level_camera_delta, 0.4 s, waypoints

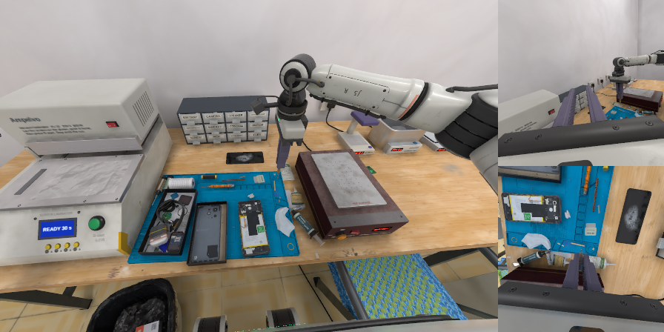R 101 371 377, 0 100 0, -3 0 100, 9. L -370 126 195, 62 -1 79, 79 0 -62, 24. Base. Head -5 46. Camera 481, 0 72 70, 100 0 0

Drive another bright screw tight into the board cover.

R457497448500406500491 L500500500 B500500500
